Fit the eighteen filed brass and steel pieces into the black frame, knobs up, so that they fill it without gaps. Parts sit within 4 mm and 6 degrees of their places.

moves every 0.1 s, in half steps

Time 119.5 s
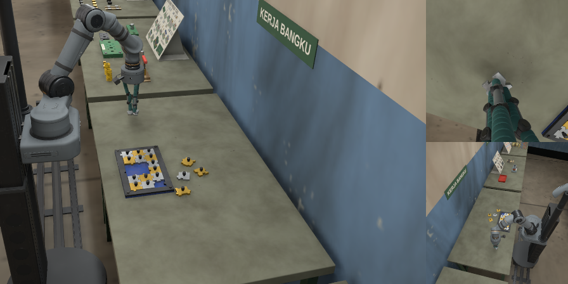C531 R427751729500600501600500493012e393641699

R526498401498572501500
R522500404498574501500
R522500404498574501500
R521500408498574501500
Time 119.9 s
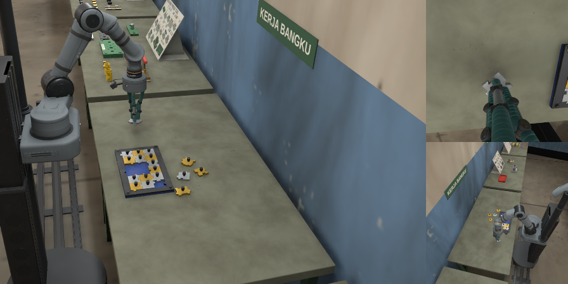C531 R432751708500600501581501441012e394637688

R523498412498576499500e503494462
R521498413496576499500e505500465
R519498415496574501500
R522500417498574501500
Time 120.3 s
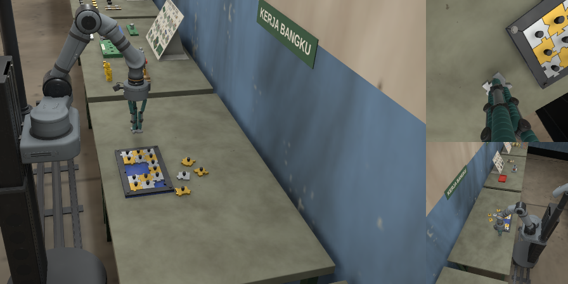C531 R437751689500600500536500407012e396636679

R524500416498574501500
R521500415498574501500
R521498415498574499500
R521498413498574499500
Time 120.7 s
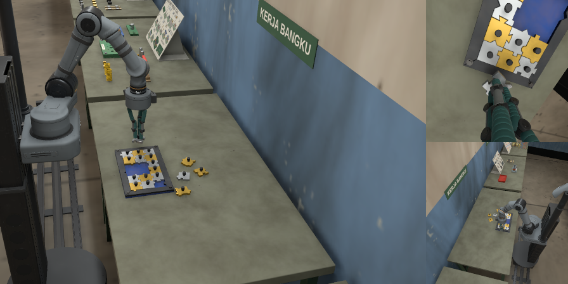C531 R442751670500600500480500402012e399635671

R521500413498574501500
R524500410500576500500
R525500405498574501500
R524498402498572501500
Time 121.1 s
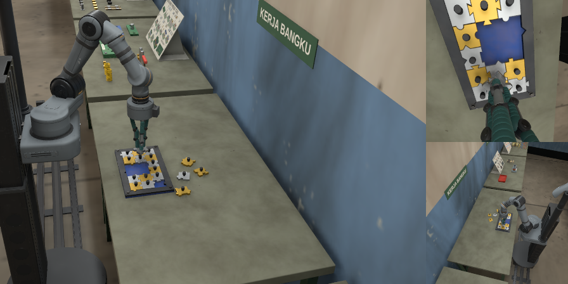C531 R447751650500600500430500428012e405636662

R526500401498570501500
R523502408498560501500e527514455
R521506421498548499500
R513510444498534499500
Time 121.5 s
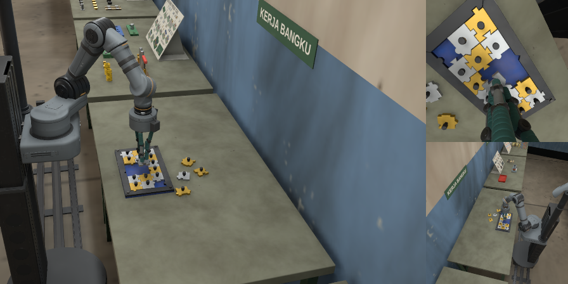C531 R451752633499600501408500460012e412639651

R508512469498520499500
R504508486
R501502498499502498500
R500498500
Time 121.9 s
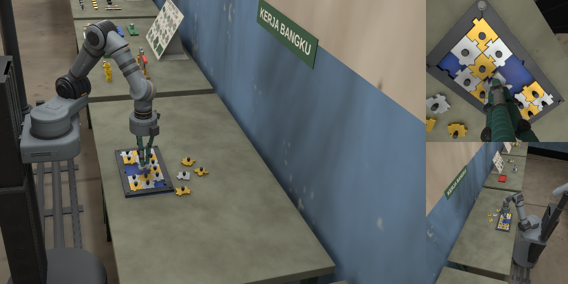C531 R452754628500600500405500470012e414640649

hold
R501502502
R501512502501500502500
R499524502
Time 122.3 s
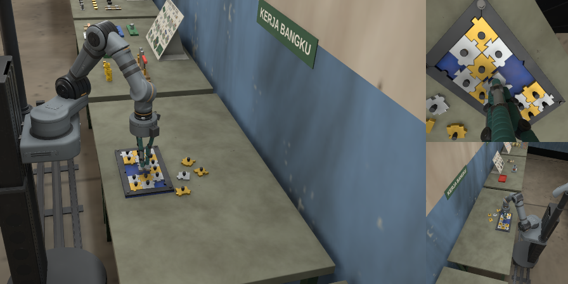C531 R452756629500600500405500470012e415640648

R501526502
R499522502
R498518501
R498516501
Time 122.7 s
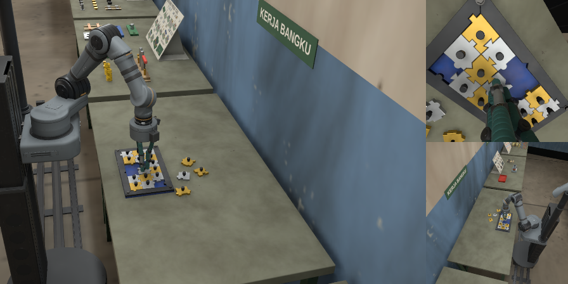C531 R452761629500600500405500469012e417643647

R500508500
hold
hold
R500504500500500500517
hold
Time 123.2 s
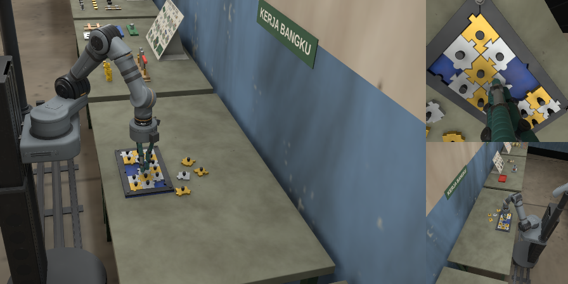C531 R452761629500600500405500469013e417643647

hold
hold
hold
hold
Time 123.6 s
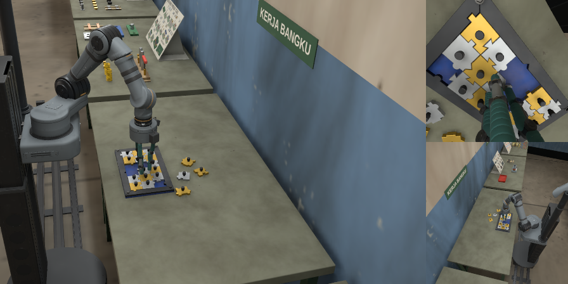C531 R452762629500600500405500470029e418643647

R500492500
R500478500
R517470508500510500500
R545470525500526500500
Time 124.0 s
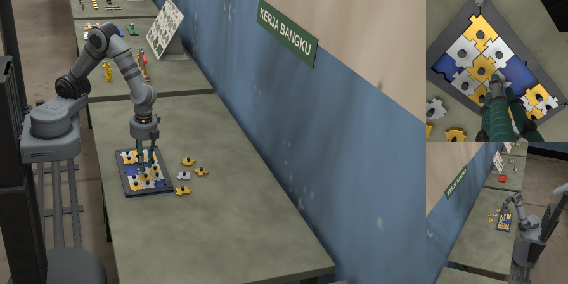C531 R454757629500600500404500472029e417642648

R572480542501542502500
R591492549498558501500
R599500555498568501500
R602502558500574500500
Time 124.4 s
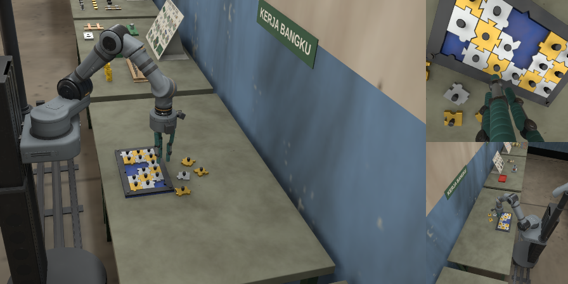C531 R472755640499600499401499513029e427646653

R600504557501570498500
R591506549501558498500
R569510538499542498500
R544518523499528498500
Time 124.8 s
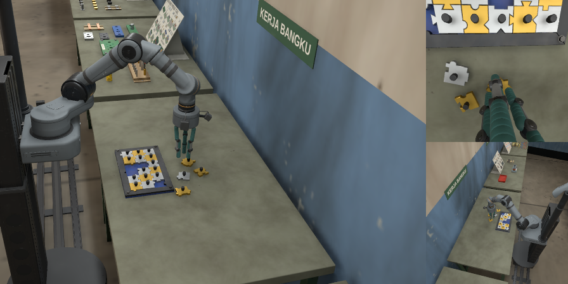C531 R490756650498600499416499554029e440654658

R522516512501514496500
R507508504
R500502500501500498500
hold
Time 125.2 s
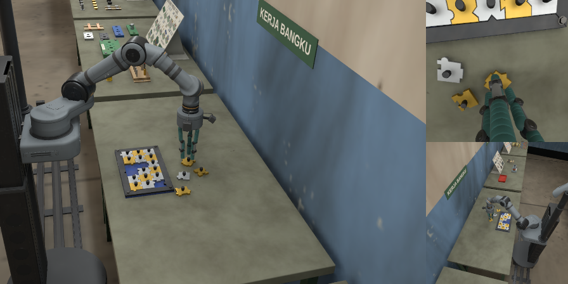C531 R493758652500600500419500559029e442656658

hold
R503502503e497506503
R506504507e499510504
R504510507
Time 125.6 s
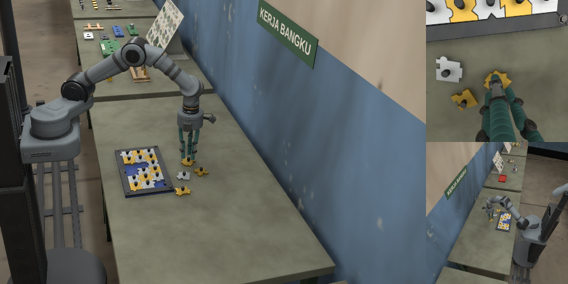C531 R494759653500600500419500559029e442657658

R503514503500500500494
R500518500
R499520498500500500472
R500514500
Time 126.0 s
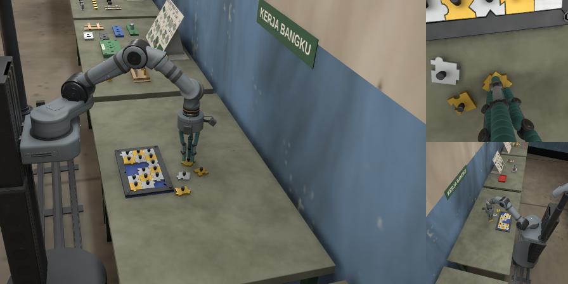C531 R494762653500600500419500559018e443659658

hold
hold
hold
hold
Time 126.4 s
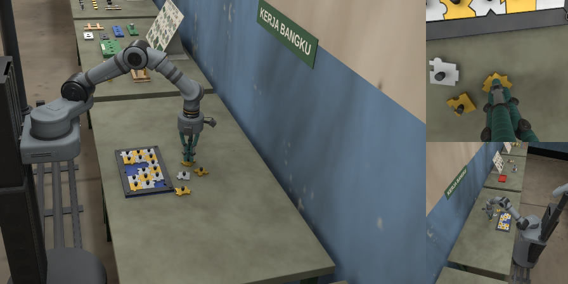C531 R494763653500600500419500559012e443659658

R500498500
R500486500
R498470501500498500500
R489454497500480500500
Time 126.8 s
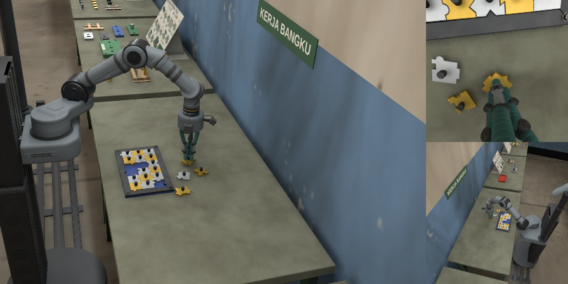C531 R494761653500600500419500559012e442658659

R477448492500460500500
R461460488500442500500
R450476485500428500500
R446490485501424502500
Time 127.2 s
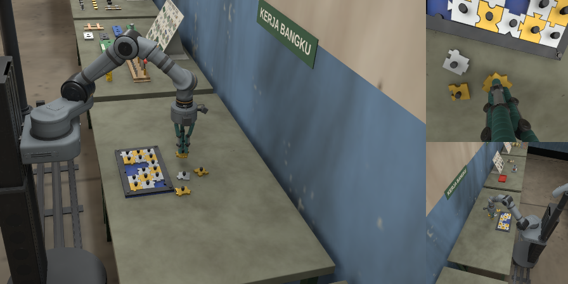C531 R488752651501600500404501528012e434649658

R448496486501424502500
R452500485501424502500
R452498485501422502500
R452498485501422502500
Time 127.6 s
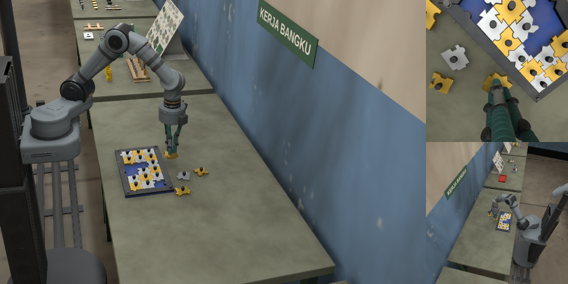C531 R477751648501600500404501471012e427644657

R452498487501422502500
R452500487500422500500
R450500485500422500500
R448498486501422502500
